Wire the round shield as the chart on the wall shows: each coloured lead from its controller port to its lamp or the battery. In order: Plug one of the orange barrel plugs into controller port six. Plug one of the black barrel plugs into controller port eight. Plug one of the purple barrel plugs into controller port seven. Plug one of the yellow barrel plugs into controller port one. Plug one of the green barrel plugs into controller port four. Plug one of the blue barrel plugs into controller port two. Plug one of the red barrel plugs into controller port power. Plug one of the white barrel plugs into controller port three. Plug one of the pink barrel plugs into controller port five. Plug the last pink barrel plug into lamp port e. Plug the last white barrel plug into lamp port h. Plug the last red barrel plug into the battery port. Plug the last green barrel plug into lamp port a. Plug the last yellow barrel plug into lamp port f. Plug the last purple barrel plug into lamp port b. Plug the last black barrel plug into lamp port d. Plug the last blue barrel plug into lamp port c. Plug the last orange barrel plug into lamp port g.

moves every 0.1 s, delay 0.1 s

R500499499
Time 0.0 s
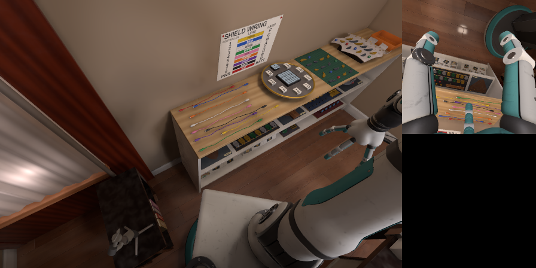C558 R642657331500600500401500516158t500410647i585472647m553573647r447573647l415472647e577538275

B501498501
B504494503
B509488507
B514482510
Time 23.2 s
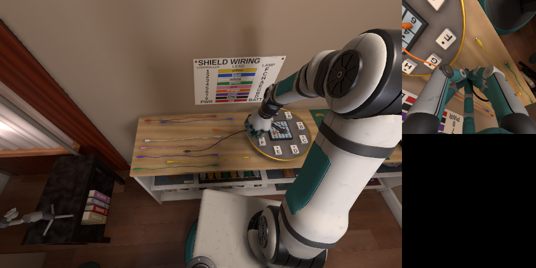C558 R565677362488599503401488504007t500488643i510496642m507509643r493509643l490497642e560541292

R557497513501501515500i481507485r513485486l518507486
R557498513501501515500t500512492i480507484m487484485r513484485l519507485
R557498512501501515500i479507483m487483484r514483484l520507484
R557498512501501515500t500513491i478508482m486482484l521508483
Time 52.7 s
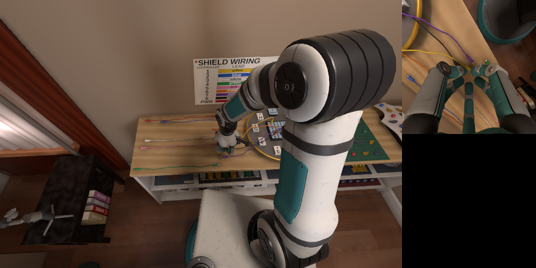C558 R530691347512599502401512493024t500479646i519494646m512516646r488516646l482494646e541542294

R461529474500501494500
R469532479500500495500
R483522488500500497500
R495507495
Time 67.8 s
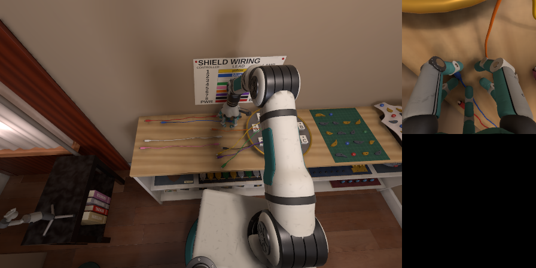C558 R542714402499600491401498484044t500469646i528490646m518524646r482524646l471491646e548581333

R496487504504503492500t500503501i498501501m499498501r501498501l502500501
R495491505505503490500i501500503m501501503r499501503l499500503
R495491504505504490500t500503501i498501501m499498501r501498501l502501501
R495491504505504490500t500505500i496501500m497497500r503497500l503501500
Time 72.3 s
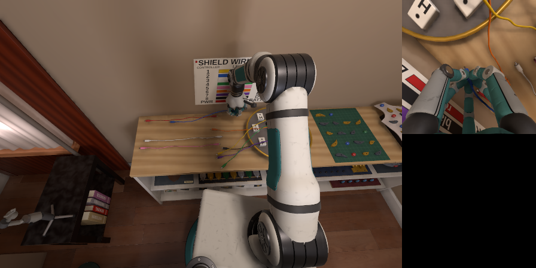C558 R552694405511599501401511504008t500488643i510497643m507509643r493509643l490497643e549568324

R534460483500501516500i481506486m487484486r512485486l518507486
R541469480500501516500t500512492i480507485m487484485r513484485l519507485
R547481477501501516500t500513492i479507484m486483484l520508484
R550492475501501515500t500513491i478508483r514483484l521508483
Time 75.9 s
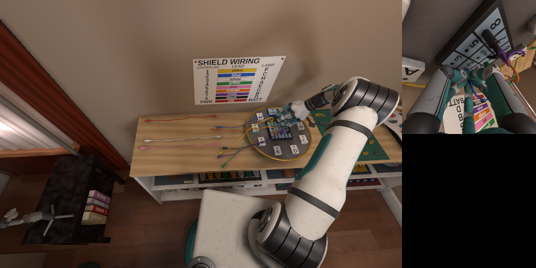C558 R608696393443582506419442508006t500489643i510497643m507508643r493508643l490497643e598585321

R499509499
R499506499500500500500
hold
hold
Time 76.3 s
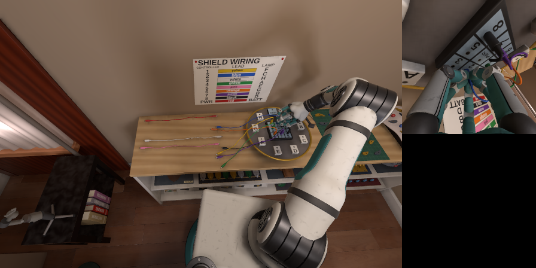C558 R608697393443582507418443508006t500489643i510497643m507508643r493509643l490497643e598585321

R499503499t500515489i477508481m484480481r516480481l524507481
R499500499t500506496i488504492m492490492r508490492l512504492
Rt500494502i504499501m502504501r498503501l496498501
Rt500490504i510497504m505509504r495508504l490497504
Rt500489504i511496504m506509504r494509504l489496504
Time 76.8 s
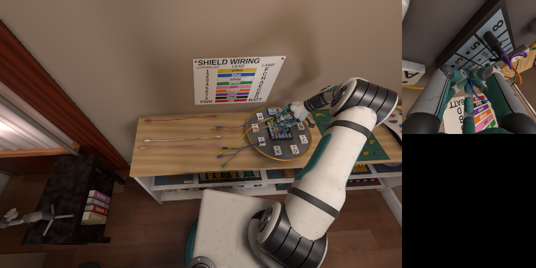C558 R608697393443582506418443508008t500488643i511497643m508509643r493509643l489497643e598585321

Ri510497503m505508503r494509503
Rt500497501i504499501m502503501r498503501l496499501
R500496498t500496501
R504483498t500494501i501499500m501501500r500501500l498500500
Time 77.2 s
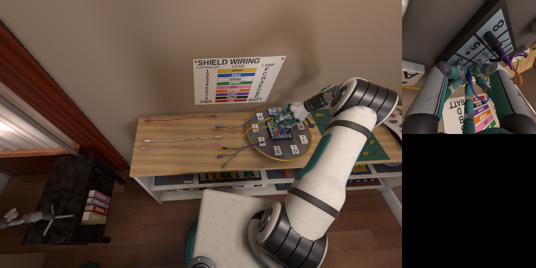C558 R608697393443582507418443508027t500480646i521493647m513518647r486518647l479493647e598585321

R508468498500500498500t500497501r500501500l499500500
R510455498499500491500t500497500i503499500m502502500r498503500l497499500
R508453498498500484500t500500499i502500500m501501500r499501500l499499500
R496463499498499481500t500497500i504499500m502504500r497504500l496498500
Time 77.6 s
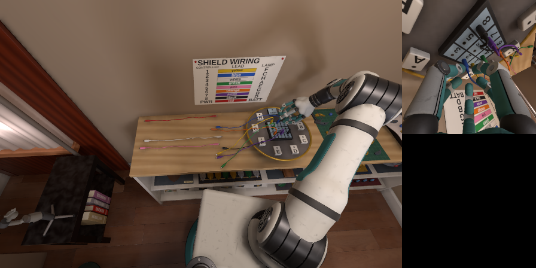C558 R611686392448585506415448509032t500475647i522493647m514519647r486519647l478493647e595577317

R484477501498499481500t500500499i501500500m501501500r499501500l499499500
R478489501498498487500t500496500i504498500m502503500r497503500l496499500
R478496501499498493500t500499500i501499500m501501500r499501500l498500500
R479500501500498497500t500496500i504498500m503504500r497503500l495499500
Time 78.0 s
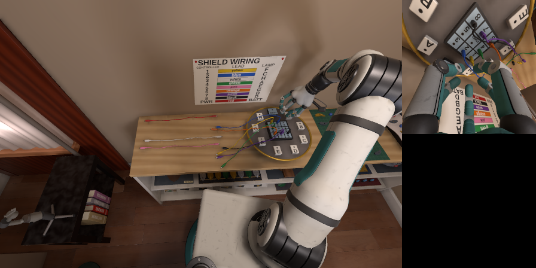C558 R607675393470595503405470508037t500474646i525492647m515521647r484522647l475492647e585563313

R478500501500498498500t500499500i501500500m501501500r499501500l498500500
R478500500t500496500i504499500m503504500r498504500l496498500
R478499500500499499500t500499500i502500500m501501500r499501500l499499500
R478500500500498498500t500496500i505499500m503504500r498504500l496498500
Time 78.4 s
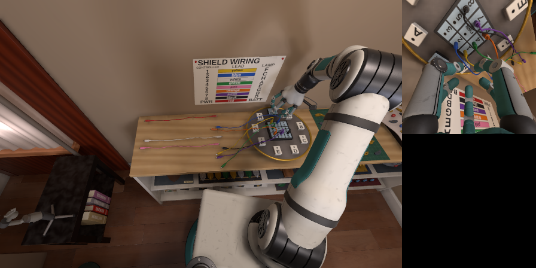C558 R598675393474597502404474506043t500470647i528491647m517524647r482524647l472491647e579560313

R478501500499498498500t500499500i502500500m501501500r499501500l499500500
R478500501t500496500i504498500m502503500r498504500l496499500
R479500501500499499500t500499500i501499500m501501500r499501500l499500500
R478500500500498498500t500496500i504498500m502503500r497503500l496499500
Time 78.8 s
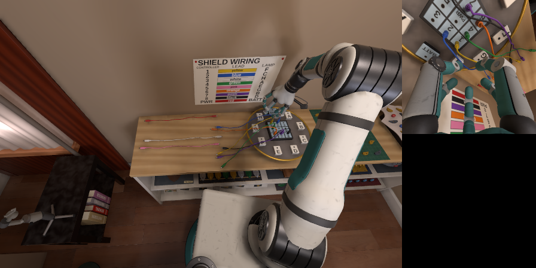C558 R588676394476597501403476504050t500467647i531490647m519527647r481527647l469490647e574558313

R478500500500498498500t500499500i501500500m501501500r499501500l499500500
R478500501500498498500t500496500i504499500m502503500r498503500l496499500
R479500501t500499500i501500500m501501500r500501500l499500500
R479500500499499499500t500496500i504499500m503504500r498504500l496498500
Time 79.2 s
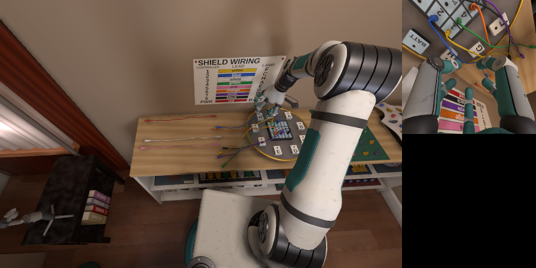C558 R579676394480598500402480502055t500464647i534489647m521529647r479529647l466489647e569557313

R478500500499498499500t500499500i501500500m501501500r499501500l499499500
R478500500500498498500t500496500i504499500m502503500r497503500l496498500
R479500500t500499500i501500500m500501500r499501500l499500500
R479500501500499499500t500496500i504498500m502503500r498503500l496499500
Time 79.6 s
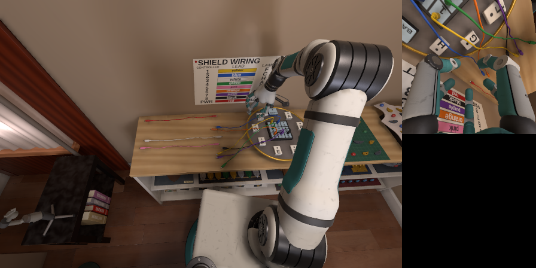C558 R569677395482598499402482500061t500461647i537488647m523531647r477531647l464488647e565556314

R480502500499498499500t500499500i501499500m501501500r500501500l499500500
R480504500499498498500t500496500i504498500m503503500r498503500l496499500
R480505500t500499500i501500500m501501500r499501500l499500500
R480506500500498499500t500496500i504499500m502503500r497503500l496499500
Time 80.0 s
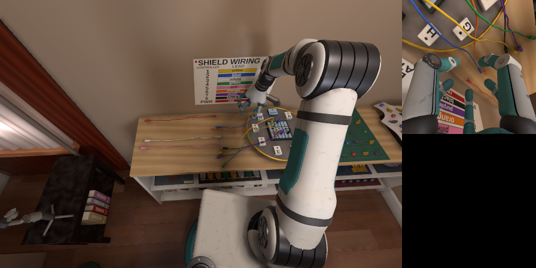C558 R560678395484599497401484498067t500458647i540487647m524534647r476533647l461487647e560557315

R481508500500498499500t500499500i501500500m500501500r499501500l499500500
R482509501500498498500t500496500i504499500m502503500r498503500l496499500
R482510501t500499500i501500500m501501500r500501500l499500500
R482510500500499499500t500496500i504499500m503504500r498504500l496499500
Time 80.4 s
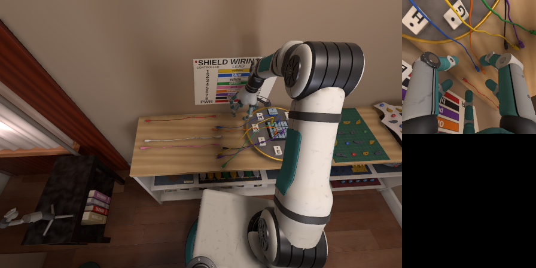C558 R552682396487599497401487495073t500455647i542486647m526536647r474536647l458486647e556558317

R482510500500499499500t500499500i501500500m501501500r499501500l499499500
R482510500500498498500t500496500i504499500m502503500r497503500l496498500
R482510500t500499500i501500500m500501500r499501500l499499500
R482510500499498499500t500496500i504498500m502503500r497504500l496499500
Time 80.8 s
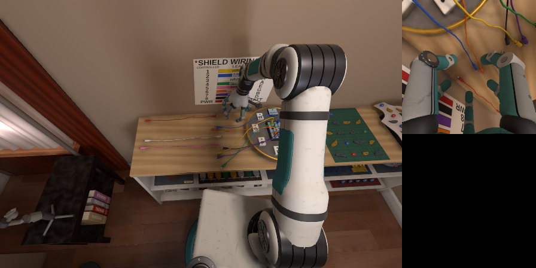C558 R544687397489599496401489493079t500452647i545486647m528538647r472538647l455485647e552561319

R482510500499498499500t500499500i501499500m501501500r499501500l499500500
R482511500500499498500t500496500i504498500m503504500r498504500l495499500
R482510500500499498500t500499500i501500500m501501500r500501500l498500500
R482510500500498499500t500496500i504499500m503504500r498503500l495499500
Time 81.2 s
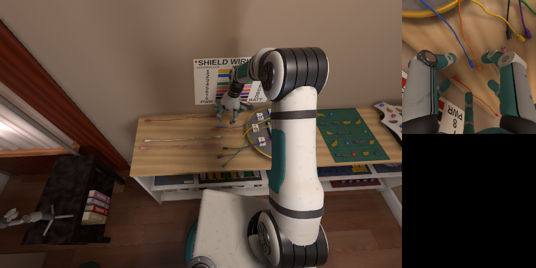C558 R536691397492600495401491491084t500450647i547484647m529540647r470541647l453485647e547564322

R483510501500498499500t500499500i501500500m501501500r499501500l499499500
R482510500500499499500t500496500i505499500m503504500r497504500l496498500
R483509500499499499500t500494500i507498500m504505500r496506500l494498500
R490505500t500490500i510497500m506508500r494508500l491497500
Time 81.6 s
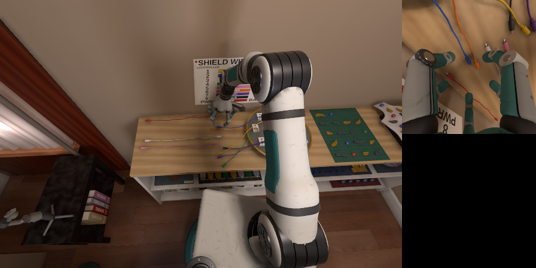C558 R528696398494600494401493489090t500447647i550484647m531543647r469543647l450483647e543568324

Rt500489500i511496500m507509499r493509499l489497500
Rt500488500i511496500m507510499r493509499l488496500
Rt500489500i511496500m507510500r493510500l488496500
Rt500489500i511496500m507510500r493510500l489496500
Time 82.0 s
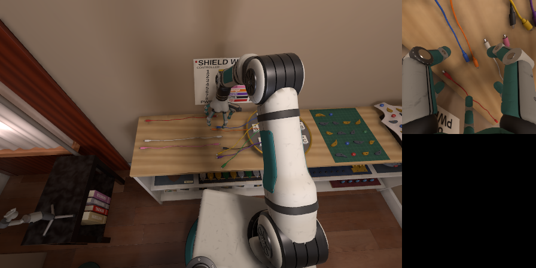C558 R525698398495600493401494488114t500434647i562480647m538552647r462552647l438480647e541569325

Rt500490500i511497500m507509500r493509500l490497500
Rt500493500
Ri504499499l496499499
hold
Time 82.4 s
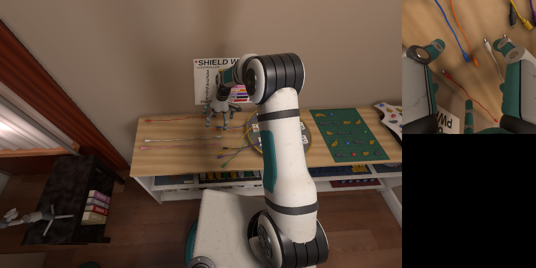C558 R525698398495600493401494488141t500422647i575476647m546563647r454563647l426476647e541569325

hold
hold
hold
R494504499500499499500t500497500i503499500m501502500r498503500l497499500
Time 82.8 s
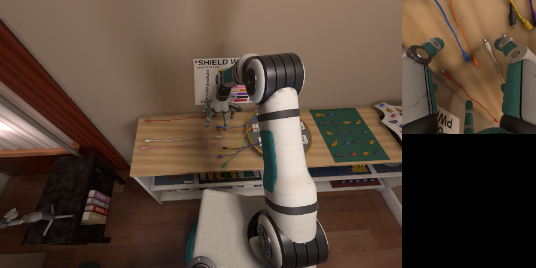C558 R525698398495600493401494488143t500420647i576476646m547564647r453564647l424475646e541569325

R487510500500498498500t500499500i501499500m501501500r499501500l499499500
R484514500t500496500i504498500m502504500r498504500l496499500
R485514500500498499500t500499500i501500500m500501500r500501500l499500500
R487515500500498499500t500496500i504499500m502503500r498503500l496499500
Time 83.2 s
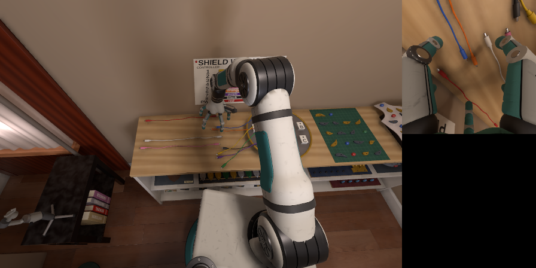C558 R520703398497600492401496486150t500417647i579474646m549567647r451567647l421474646e538573327

R489515499499499499500t500495500i504499500m503504500r497504500l495498500
R494510499
hold
hold
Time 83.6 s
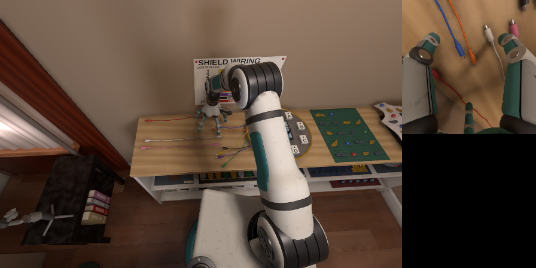C558 R516708398498600491401497484158t500412647i583473646m552571647r448572647l416473646e535578329

hold
R501505500
R500511501
R500514501
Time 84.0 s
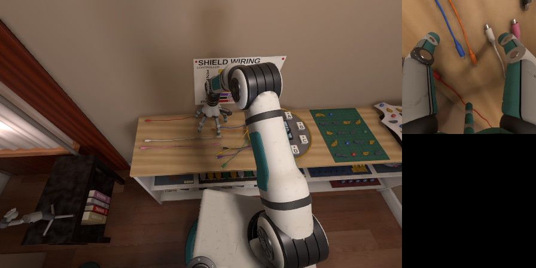C558 R516710399498600491401497484158t500412647i583473646m552572647r448572647l416472646e535579330

R501512499t500502500i498501500m499499500r501499500l502501500
R502507498i496501501m499498501r501498501l503501501
Rt500508503i487504504m493490504r507490504l513504504
Rt500502500i499500500m499498500r501498500l501501500
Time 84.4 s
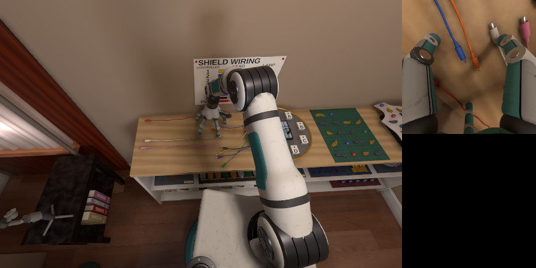C558 R516714399498600491401497484158t500414647i581474647m551570647r449570647l418473647e534582331

Rt500504501i493502502m496495502r504495502l507502502
Rt500496498i504499498m503504498r497504498l496499498
R501499498t500500499i502499499m501501498r499501498l499500499
Rt500505501i494502501m496495501r504495501l507502501
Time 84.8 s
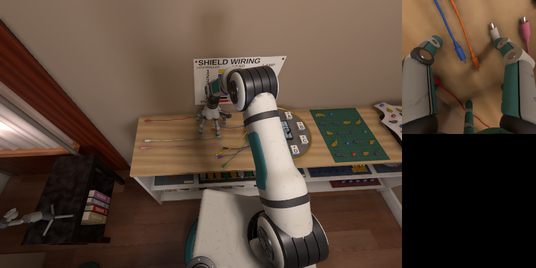C558 R516714399498600491401497484150t500416647i576475648m549567648r451567648l422475648e534582331

Rt500518503i477508503m486480503r514480503l524508503
Rt500500499i502500499m501501499r499501499l499500499
Rt500501499i501500499m500500499r500500499l499500499
Rt500504499i497501499m498497499r502497499l504501499
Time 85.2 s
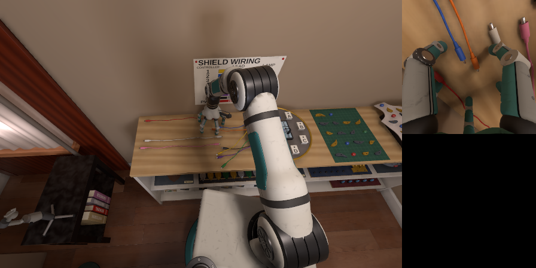C558 R516714399498600491401497484132t500424648i568478649m543559649r457559649l432478649e535582331

R501499498t500515501i482506501m489485501r511485501l518506501
R502499498t500523500i470509499m481474499r519474499l530510499
Rt500496499i507497498m505507498r495507498l493497498
Rt500490499i514495498m508511498r492511498l486495498
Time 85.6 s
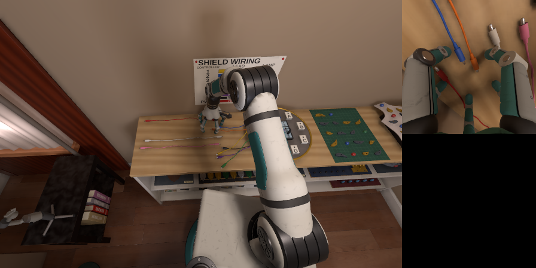C558 R516715398498600491401497484096t500440648i550484649m532543649r468543649l449484649e535582331

R501499498t500492498i515495498m508512498r492512498l485495498
Rt500497499i507498498m504505498r497505498l493498498
Rt500497499i505499499m503504499r497504499l495499499
R501499499
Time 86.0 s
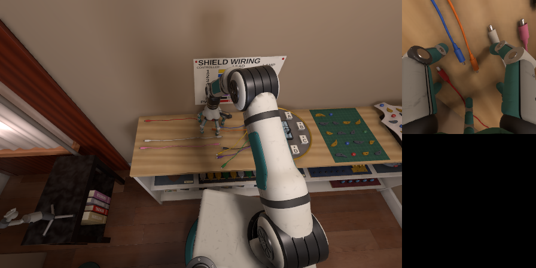C558 R516715398498600491401497484124t500430647i567478647m541557647r459557647l433478647e535582331

Rl497499500
hold
Rt500502500i499500500m499499500r500499500l502500500
Rt500504500i498500500r501499500
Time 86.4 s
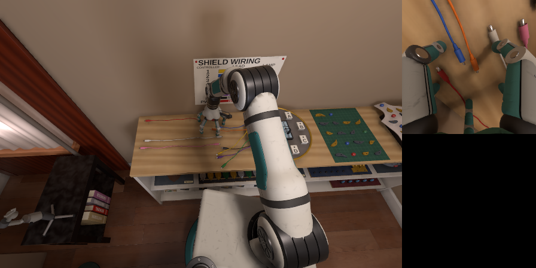C558 R516715398498600491401497484132t500426647i570477647m544560647r456560647l430477647e535582331

R501499498t500509501i491503501m495493501r505493501l509503501
Rt500503500i498501500m499499500r501499500l502501500
R502499498t500501500i497501500m498497500r502497500l502501500
Rt500506500i488504500m493490500r507490500l512504500
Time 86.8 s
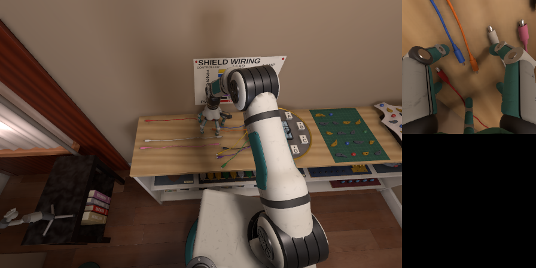C558 R517715398498600491401497484122t500432647i566479647m541556647r459556647l435479647e535582331

Rt500497499i500500499m500500499r500501499l500500499
Rt500499500i499500500m499499500r501499500l501500500
Rr499502499
Rt500501500i498500500m499498500r501498500l501500500
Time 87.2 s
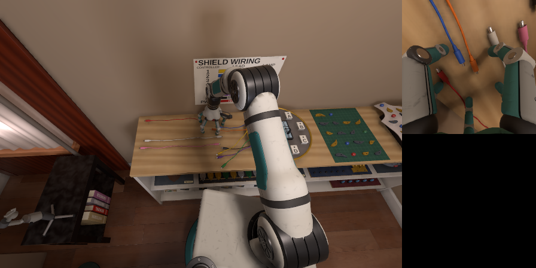C558 R517715398498600491401497484118t500431647i563480647m539554647r461554647l437480647e535581331

R501499498t500506500i490503500m494492500r505492500l510503500
Rt500504500i498501500m499499500r501499500l502501500
R501499498t500507500i495502500m497496500r504495500l506502500
Rt500501500i503499500m502502500r499502500l497499500
R501499499t500499500i500500499m500499500r501499500l501500500
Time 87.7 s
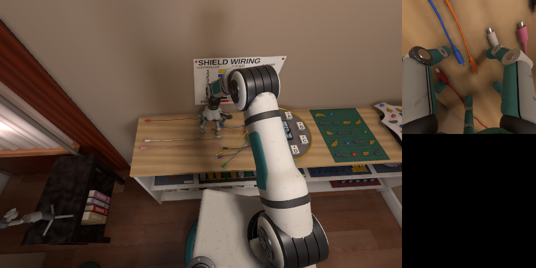C558 R517715397498600491401497484109t500436647i558481647m536550647r464550647l442481647e535581331

Rt500501500
R502499498i495501500m497496500r503496500l505502500
Rt500508500i489504500m493491499r507490499l511504499
Rt500502500i499500501m499499500r501499500l501500500
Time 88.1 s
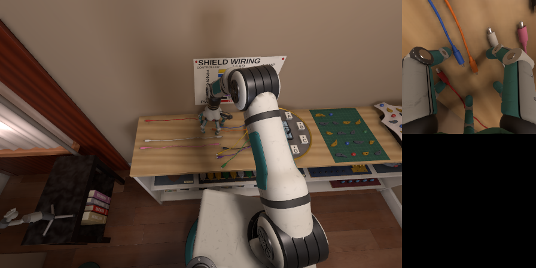C558 R517715397498600491401497484106t500438647i557481646m536549647r465549647l443481647e535581331

Rt500502500i499501500m499499500r501499500l501500500
R501499499t500501500i501500500m500501500r499501500l499500500
R501499498t500501500i498501500m499498500r501498500l502501500
Rt500505500i492502499m495493499r505493499l508503499
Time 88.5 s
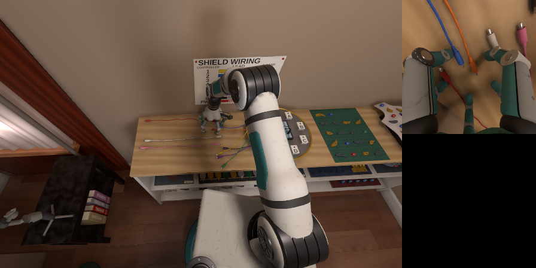C558 R517715397498600491401497484098t500441647i553483647m533545647r467545647l447483647e535581331

Rt500501500i499500500m500499500r500499500l501500500
R501499499t500504500i499500500m499500500r500499500l501500500
R502499498i497501500m498498500r501498500l503501500
Rt500508499i489504498m493491498r507491498l511503498
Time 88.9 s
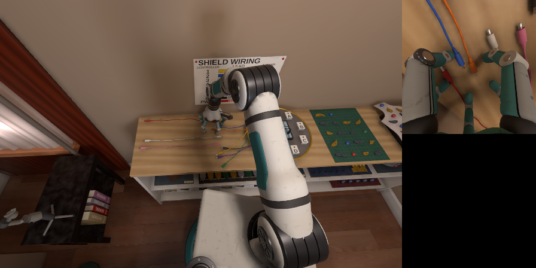C558 R517715397498600491401497484091t500444647i550484647m531543647r469542646l450484647e535581331

Rt500502500i497501500m498498500r502498500l502501500
R501500498t500501500i499500500m500499500r501500500l501500500
Rt500501500i504499501m502503501r498503501l496499501
R501497499i500500501m500499500r500500501l500500501
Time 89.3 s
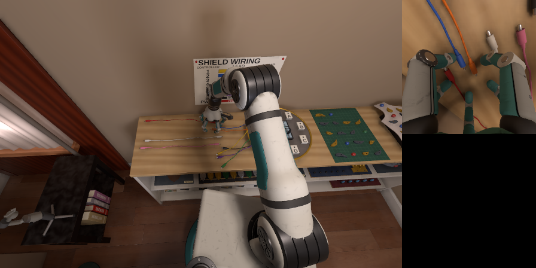C558 R518715397498600491401497484081t500449647i545486646m528539646r472538646l455485646e535581331

R501487500t500501500i499500500r501499500l501500500
R501478501t500505499i491503498m495493498r505493498l509503498
R500481501501500498500t500514497i479507494m487483494r513483494l521507494
R500491502502500497500t500502500i498501500m499499500r501499500l502501500
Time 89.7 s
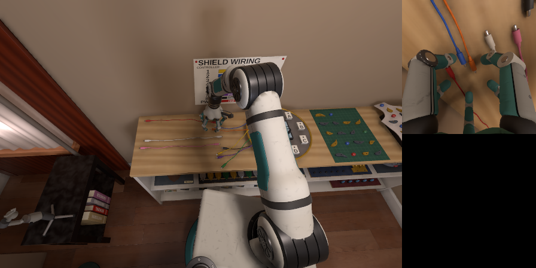C558 R518711397498600491401497484078t500451646i544486646m527537646r473537646l456486646e536578329

R499497503502500497500t500501501i502499502m501501502r499501502l498499502
R499497503501501497500t500501502i506498503m503504503r497504503l495498503
R499496502501501497500t500503501i500500501r500500501l500500501
R499496502502500497500t500504500i497501500m498497500r502497500l503501500
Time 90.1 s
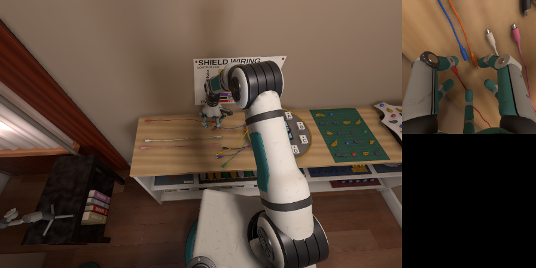C558 R517708398503600494401502485068t500457646i539487646m524533646r476533646l461487646e534577329

R499496503502501497500t500503500i498501500m499498500r501498500l502501500
R500497503501501497500t500508498i490503497m494492497r506492497l510503497
R500497502501501497500t500501500i499500500m500500501r500499500l501500500
R499497502502500497500t500502501i497501501m499498501r501498501l502501501
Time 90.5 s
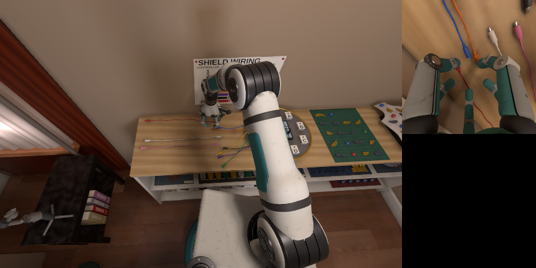C558 R517707400507600496401507486059t500462646i535489646m522530646r478530646l465488646e533577328

R499497502502500497500t500503501i498501502m499499502r501499502l501501502
R499497502502501497500m497497501l503501501
R500497502502501498500t500506500i495502500m497496500r503496500l505502500
R500497502502500498500t500503499i495501498m497496498r503496498l505501498
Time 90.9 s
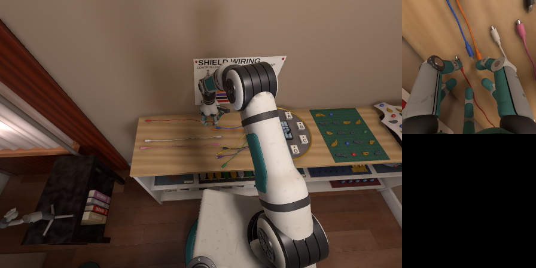C558 R516706401512599498401512487052t500466647i531490647m520528647r480528647l468490647e531577328

R500497501501500498500t500510496i486504494m492488494r508488494l514504494
Rt500501500i499500500m499499500r501499500l501500500
Rt500501500i499501500m499499500r501499500l501501500
Rt500505498i493502497m496494497r504494497l507502497
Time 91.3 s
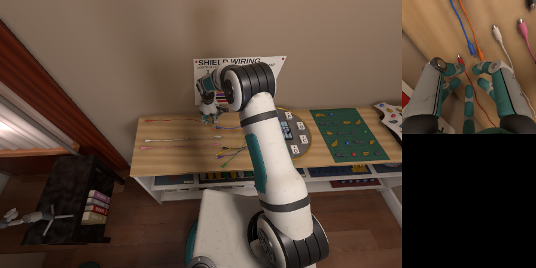C558 R516705402514599499402514488034t500474644i522493644m514520644r486520644l477492644e530577328

Rt500500501i501500502m500500502r499501502l499500502
R500498501501501499500t500500501i500500501m500500501r500501501l499500501
R500497502501501498500t500504499i494502498m497495498r503495498l505502498
R499497502501501497500t500500501i500500501m500500501r500500501l500500501
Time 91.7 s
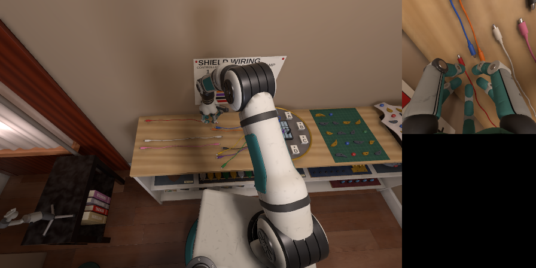C558 R516705403515599500402515488035t500473646i523493646m514520646r485520645l477492645e530578328

R499497503502500497500t500503501i499500502m499499502r501499502l501500502
R499497502502500497500t500501502i501500503m500501503r500501503l499500503
R500496502502501497500t500504501m499499501r501498501l502501501
Rt500505498i492503497m495493497r504494497l507502497
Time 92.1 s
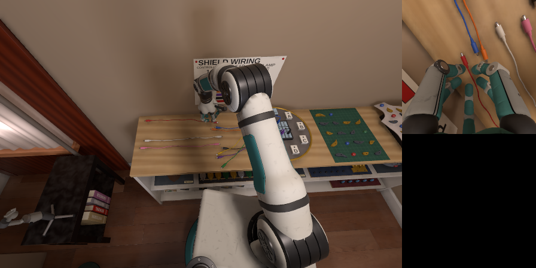C558 R516705404519598502402519489031t500476647i521493647m513519647r486519647l478493647e529578328

Rt500501500i499500500m499499500r501499500l502500500
hold
Rt500499501i503499501m502502501
R501500499500501500500
